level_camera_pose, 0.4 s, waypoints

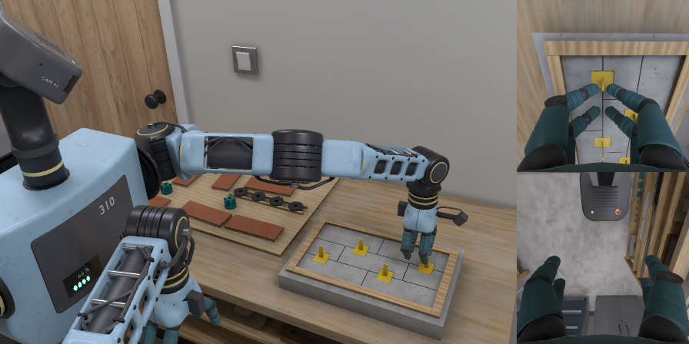R -161 620 526, 0 100 0, 48 0 88, 112, tips 19 -66 131, 19 66 131, -19 66 131, -19 -66 131. L 302 757 862, 1 100 -4, -48 -4 -87, 10, tips 19 13 131, 19 -14 131, -19 -11 130, -19 11 130. Base. Camera 832, -4 52 86, 100 7 0
R460655382500600500548500588112t500500500i500500500m500500500r500500500 L576689465501600496452496413010t500500500i500500500m500500500r500500500 B500500500

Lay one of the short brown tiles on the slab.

L575686465501600496452496413028t500514500i500486500m500484501r500516501
